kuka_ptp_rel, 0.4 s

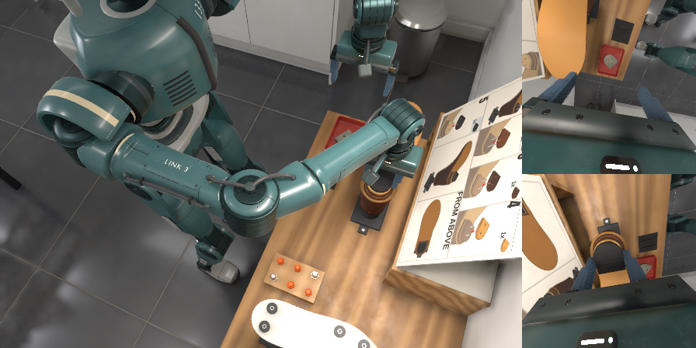R joints 88 5 -95 65 -89 85 -30, 530 8 227, 0 -1 -100, -100 1 0, 49. L joints 91 48 -86 113 93 -94 -25, 418 184 295, 0 0 -100, -100 0 0, 110. Torso joints 479. Base. Camera 529 -454 1054, -26 40 -88, 91 40 -9

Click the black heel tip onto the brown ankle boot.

R: PTP_REL {A1 0.04, A2 -0.03, A3 0.01, A4 -0.05, A5 -0.02, A6 0.06, A7 0.02}
R: GRIP(64.0)
L: PTP_REL {A1 -0.07, A2 -0.01, A3 -0.04, A4 -0.05, A5 -0.07, A6 0.06, A7 -0.04}
